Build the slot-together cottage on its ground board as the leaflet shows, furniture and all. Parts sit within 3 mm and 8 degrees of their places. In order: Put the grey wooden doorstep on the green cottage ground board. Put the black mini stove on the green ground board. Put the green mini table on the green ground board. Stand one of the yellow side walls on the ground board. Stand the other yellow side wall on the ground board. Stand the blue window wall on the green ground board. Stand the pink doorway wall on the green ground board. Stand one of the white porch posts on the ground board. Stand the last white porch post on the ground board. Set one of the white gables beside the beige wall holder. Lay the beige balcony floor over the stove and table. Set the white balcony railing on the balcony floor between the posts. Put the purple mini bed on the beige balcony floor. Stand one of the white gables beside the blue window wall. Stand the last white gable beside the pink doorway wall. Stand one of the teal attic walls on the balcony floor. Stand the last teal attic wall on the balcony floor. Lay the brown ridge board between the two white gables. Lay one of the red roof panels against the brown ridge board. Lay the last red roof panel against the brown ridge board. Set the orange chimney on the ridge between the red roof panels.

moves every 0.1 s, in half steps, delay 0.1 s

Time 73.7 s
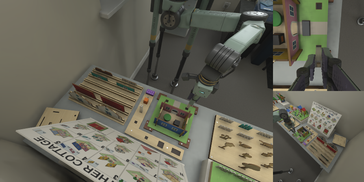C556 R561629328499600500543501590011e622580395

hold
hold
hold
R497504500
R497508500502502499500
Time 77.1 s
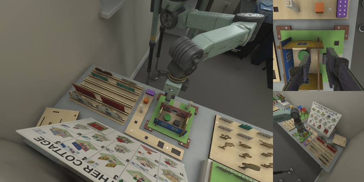C556 R526621326501600500544499590028e598572374

R400502494
R414504496498498501500
R435506496
R459510497
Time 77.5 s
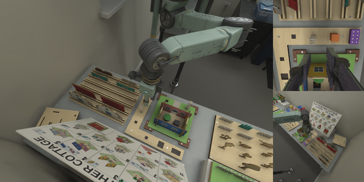C556 R507621325501600500543499590028e584571367

R483518498
R497518500
hold
hold
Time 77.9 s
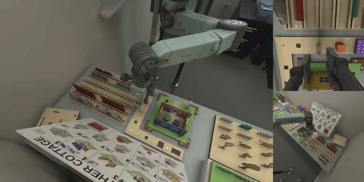C556 R503624324500600500543500590028e583573366

R500500500
hold
R500508500
R502518499501500502500
R502530499
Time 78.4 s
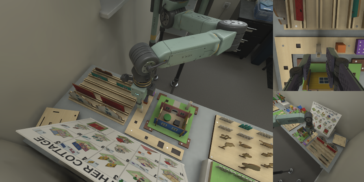C556 R503625324500600500543500590028e583574366

R500538500
R500538500
R500530500
R500518500
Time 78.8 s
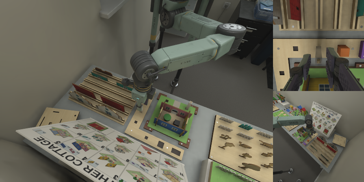C556 R503633324500600500543500590028e584577365

hold
hold
hold
R500500500502500499472
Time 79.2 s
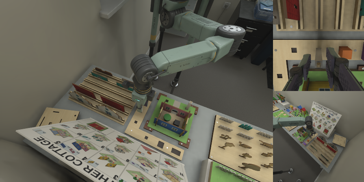C556 R503634324499600500543500590028e584578365

hold
R500500500
hold
hold
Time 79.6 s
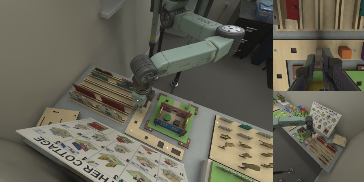C556 R503634324500600501543499590012e584578365

hold
hold
hold
R500490500
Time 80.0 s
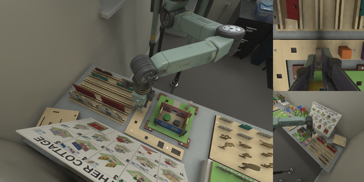C556 R503634324500600501543499590011e584578365

R501474502
R518462509
R543458524
R570466538
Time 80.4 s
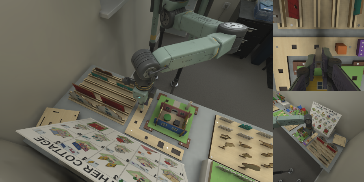C556 R507628327500600501543499590011e587574367

R588482544
R596498545
R599502543
R587506534501500502500
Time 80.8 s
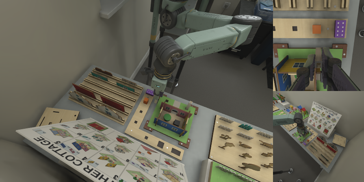C556 R526625336500600500543500590011e605574379

R573516526
R548522515
R522524505
R507520499
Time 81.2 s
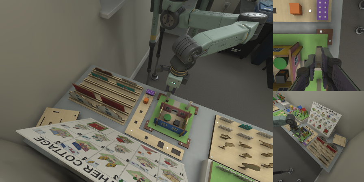C556 R537629339499600501543500590011e614577387

hold
hold
hold
R498504501
R500508503500500497500
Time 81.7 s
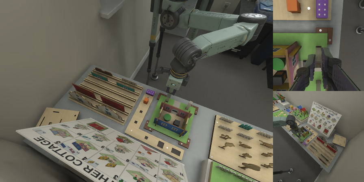C556 R537631339499600501543500590011e614577387

R500508503
R500508500
R500508500
R500508500
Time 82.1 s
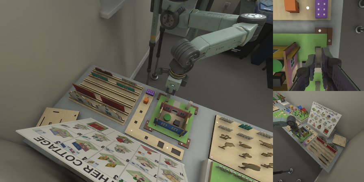C556 R537632339500600501543499590011e614578386

R500506500
R500510500
R500510500
R500510500
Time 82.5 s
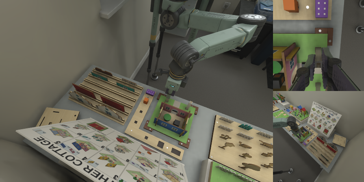C556 R537634339500600501543499590011e614579386

hold
hold
R500504500500500500513
hold
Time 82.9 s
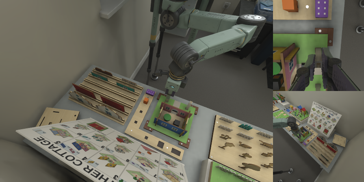C556 R537634340500600501543499590012e614579386

hold
hold
hold
hold
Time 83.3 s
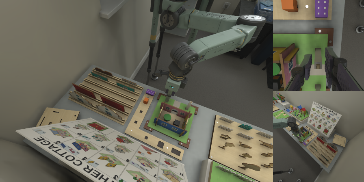C556 R537635340500600501543499590024e614579386

R500490500
R500474500
R497456500
R494448499
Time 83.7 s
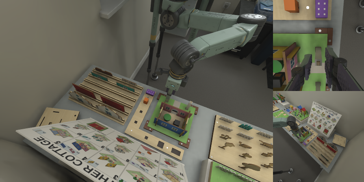C556 R537630339500600501543499590024e614576386

R472452500
R436464501
R405476500
R390486502
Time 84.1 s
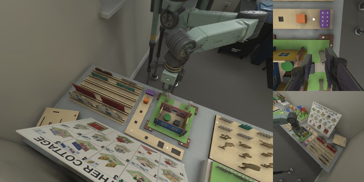C556 R525622339500600501543499590024e605571380

R389494503
R387496504
R383496502
R385496501
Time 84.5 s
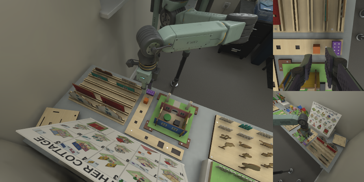C556 R502621340501600501543499590024e586568369

R389496500
R385496498
R384496494
R388494493
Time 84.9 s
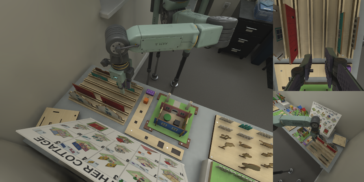C556 R478620340501600501543498590024e565567362

R386492493497500503500
R390492495
R388490496
R387490497
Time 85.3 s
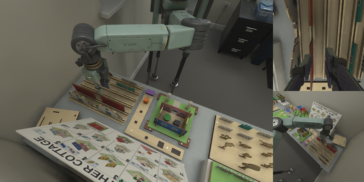C556 R455618338500600501543499590024e541567361

R388492499
R391494499
R406494499
R429498498
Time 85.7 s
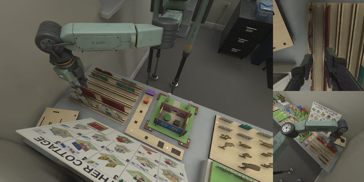C556 R432616339500600501543499590024e517569366

R459506497
R482516497
R497516497
R502510499
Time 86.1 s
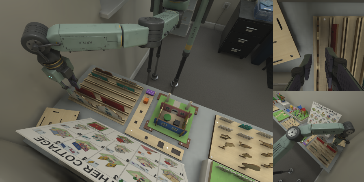C556 R427618338500600500543500590024e511571368

hold
hold
R500514497
R500528497
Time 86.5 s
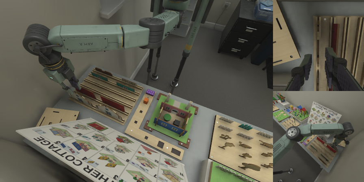C556 R427620338500600500543500590024e511571368

R500540497
R500542500
R500536500
R498526501
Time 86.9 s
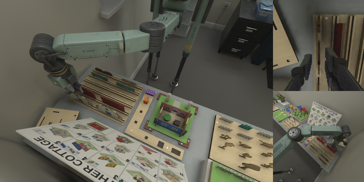C556 R427628338500600500543500590024e512575366

hold
R500504500
hold
hold
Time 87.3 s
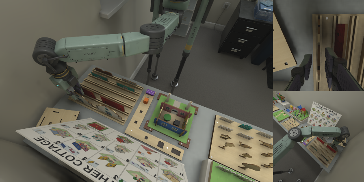C556 R427630338500600500543500590024e513576366

R500498500500500500476
hold
hold
hold
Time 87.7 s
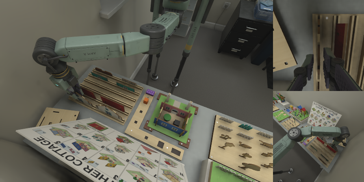C556 R427629338500600500543500590010e513576366

hold
hold
hold
hold
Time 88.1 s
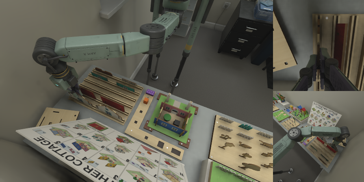C556 R427629338500600500543500590003e513576366

hold
hold
R500492500
R500474500
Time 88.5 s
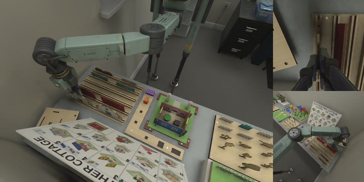C556 R427629338500600500543500590003e512576366

R507452499
R520434499
R543426496
R566426492
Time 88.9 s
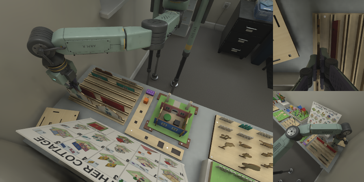C556 R431617338500600499543501590003e516570366

R586434497
R593446504
R598470513
R601502523
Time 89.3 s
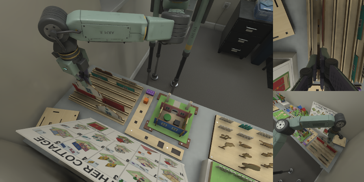C556 R450605338499600499543501590003e535562363

R599530530
R597546534
R589552533
R582558531
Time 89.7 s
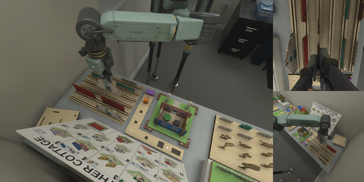C556 R470613345499600499543501590003e558564362

R561556525
R533548515
R509532505
hold
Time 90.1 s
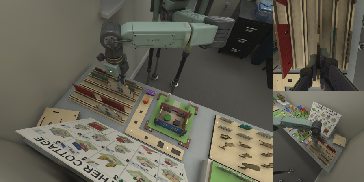C556 R478623348500600500543500590003e567568362

R500504500
hold
hold
R501504502
R504508502502500499500
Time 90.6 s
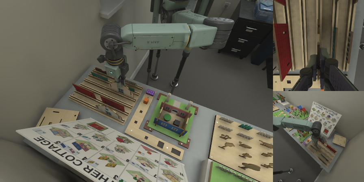C556 R478624348500600500543500590003e567568362

R503510500
R500508500
R500504500
R500502500
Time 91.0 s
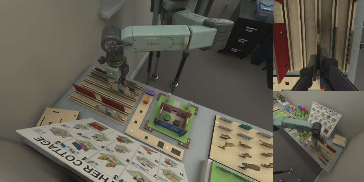C556 R478625348500600501543499590003e567569362

R499502498
hold
R499504498
hold
R500502500
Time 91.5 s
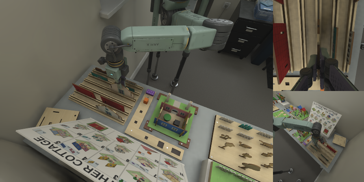C556 R478626348500600501543499590003e567569362

R500504500
hold
hold
hold
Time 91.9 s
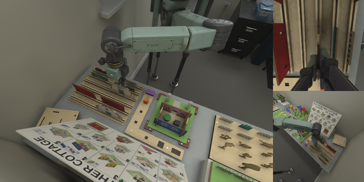C556 R478626348500600501543499590003e567569362

R501504502
R501508502
R500510500
R500510500
